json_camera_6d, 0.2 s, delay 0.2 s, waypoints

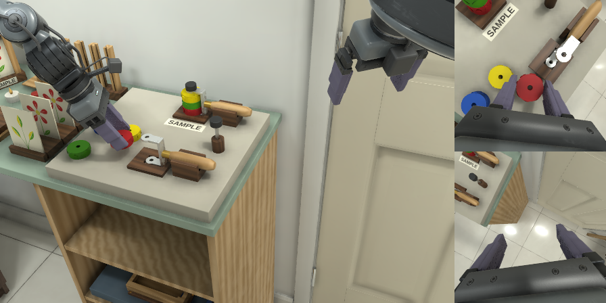R 211 -98 698, -2 51 86, 96 -22 15, 94. L -227 -35 984, 49 65 58, 10 62 -78, 49. Base. Camera 1514, -5 -78 -62
{"right": {"position": [0.211, -0.098, 0.698], "rotation": [-0.263, -0.835, 0.484, 0.965, -0.216, 0.151], "gripper": 0.094}, "left": {"position": [-0.227, -0.035, 0.984], "rotation": [0.865, -0.440, -0.239, 0.097, 0.615, -0.782], "gripper": 0.049}, "base": [0.000, 0.000, 0.000]}

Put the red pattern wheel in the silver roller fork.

{"right": {"position": [0.211, -0.098, 0.698], "rotation": [-0.263, -0.835, 0.484, 0.965, -0.216, 0.151], "gripper": 0.094}, "left": {"position": [-0.210, -0.022, 0.974], "rotation": [0.868, -0.322, -0.378, -0.107, 0.622, -0.775], "gripper": 0.039}, "base": [0.000, -0.001, 0.000]}
